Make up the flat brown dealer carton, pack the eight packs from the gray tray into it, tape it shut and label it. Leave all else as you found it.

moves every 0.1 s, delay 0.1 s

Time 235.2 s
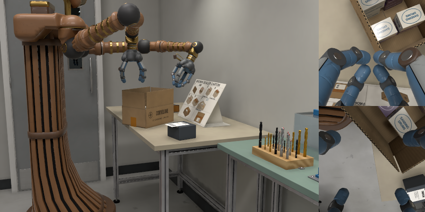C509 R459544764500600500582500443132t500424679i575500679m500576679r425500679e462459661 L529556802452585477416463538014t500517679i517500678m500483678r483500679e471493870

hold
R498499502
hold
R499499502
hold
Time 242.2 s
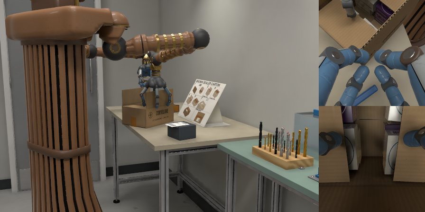C509 R494586786499600500599501511129t500427679i575501679m500576679r425500679e552486704 L475563844504576435434453441020t500519679i519500679m500480679r480500679e369502869

Rt500497500 L487507492
hold
hold
Rt500497500 L500500499500500500500
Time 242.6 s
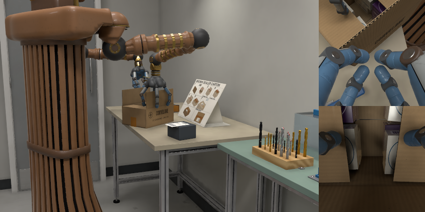C509 R494586786499600501599500511131t500425679i576500679m500576679r425500679e552486704 L468566841511577437439455435020t500519679i519500679m500480679r480500679e357504870

hold
L499499499
Rt500504500i495500500m500495500r505500500 L505499494
R499500498t500505500m499500500 L515500485500501500500
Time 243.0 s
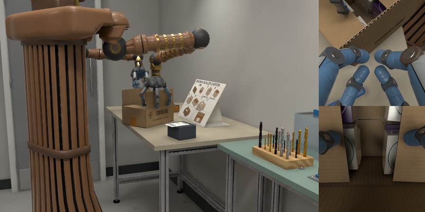C509 R494586786499600500599500511132t500424679i576500679m500576679r425500679e552486704 L468566841511577437439455435020t500519679i519500679m500480679r480500679e357504870

R500501498m500501500r500501500 L521502480500502500500
R501501497t500501500i498500500m500499500r501500500 L524504479500503500500e531501497
Rt500506500i491500500m500489499r509500499 L524507480500503500500i502500501
Rt500507500i488500500m500487499r512500499 L524510480501504500500
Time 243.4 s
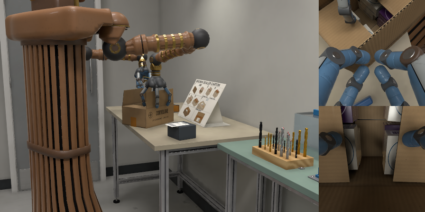C509 R494586786499600501599501511128t500427679i574500678m500575679r427500679e552486704 L476567834509576436438454437020t500519679i517500677m500480679r480500679e366505869

R500500498i491500500m500491500r509500500 L522514481501504500500i505499503
Rt500508499i491500499m500490499r510500499 L520518483500504500500i508499504
R499499499t500509499i491500499m500488499r512499499 L516521486500504500500i508498504
R499496498t500509499i489500499m501487498r513499498 L513523489500504500500i508498503m503496503e523512492
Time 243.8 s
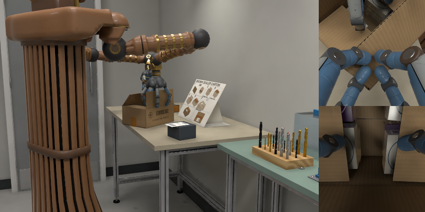C509 R495586786500600500599500511113t500433679i564500678m499566679r435501679e552486703 L485573827505577436434454440016t500519679i516501678m498484677r480500679e378509867

R498489498t500508499i490500499m501486498r514499498 L509522491500503499500m504494504e519512493
R496481497t500503500i496500500m501492499r508499499 L506519493500502499500i501500500m504492505e515512494
R494474497t500496501i508500502m502504501r495498501 L503515496i497501499m503490505
R494468497t500489501i515500502m502513501r485498501 L500510497500501500500m502490504
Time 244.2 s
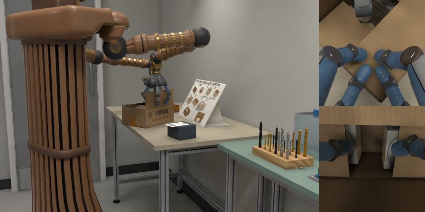C509 R495582785500600500599500511094t500443678i553500677m498557678r445501678e552483702 L490581824502576436431454444015t500519679i524499680m500485677r482502678e385513865

R494472498t500489501i514500501m502516501r482498501 L499506499i497500499m500490504r497497502
R500509500500500500500m501510500r490500500 L499499499m499490504
Rt500497500m500502500r498500500 Lm498489505r495496503
R501508500r502501500 L500501500500499500500r495498502
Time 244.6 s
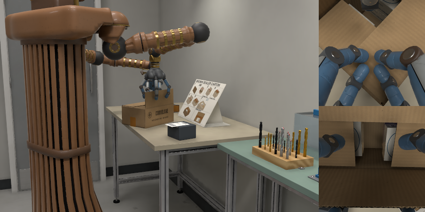C509 R494575784500600501599500511120t500431679i568500679m500572679r428499679e552480701 L490582824501577436431454444018t500519679i520500679m502482678r483500678e386514864

Lm498491504r495498502
hold
R497493500e499495502 L499502501m497491504r495497502
R490476502e496484506 L499506501500500499500
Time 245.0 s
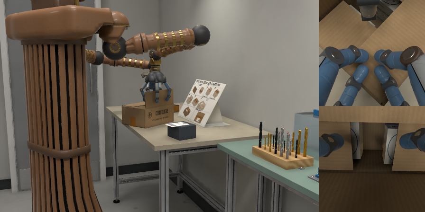C509 R494577784500600500599500511121t500430679i569500679m500571679r430500679e552482702 L490582823501576436431454444019t500519679i520500679m502481679r481500679e386513864

R484466505e493479512 L499509502500501499500
R481478509e494489517 L498509501m496490504
R481496513m502497499 Lr493494503
R481508514m503495499 Lm494488505
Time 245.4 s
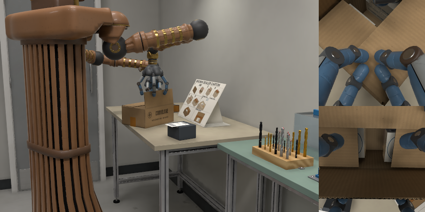C509 R489567786500600501599500511124t500430679i569500679m498574679r430501679e550474706 L490583824502576436430455445017t500519679i520500679m503483678r483503677e386514864

R482514514m504493499r501498500 Lm493487505r491493504
R484520511500499500500m504492500r502497500 Lm492486506r491492505
R487524508m504492500 Lm491486506r490491505
R491525505m504492500r503497500e499517511 Lm490485506r490490505
